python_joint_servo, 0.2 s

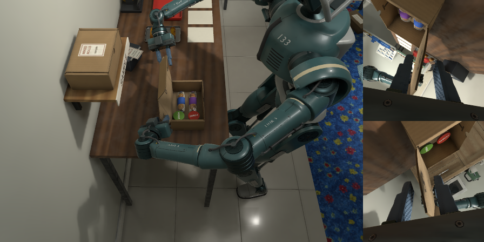R joints 66 48 -81 74 -41 69 -70, 499 -163 147, -13 85 -51, -94 6 33, 32. L joints 80 35 -103 59 -24 73 -81, 523 123 146, -24 -83 -50, 94 -7 -34, 31. Torso joints 413. Base. Camera 472 731 1078, -2 -54 -84, -100 6 -2
right.servo_j([1.159, 0.845, -1.412, 1.284, -0.709, 1.208, -1.227])
right.gripper.move(0.032)
left.servo_j([1.390, 0.618, -1.800, 1.031, -0.420, 1.278, -1.416])
left.gripper.move(0.031)
torso.move(0.413)
base.move(0.000, 0.000, 0.000)

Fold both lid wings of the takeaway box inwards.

right.servo_j([1.173, 0.829, -1.421, 1.288, -0.729, 1.203, -1.198])
right.gripper.move(0.000)
left.servo_j([1.402, 0.605, -1.809, 1.042, -0.436, 1.266, -1.390])
left.gripper.move(0.000)
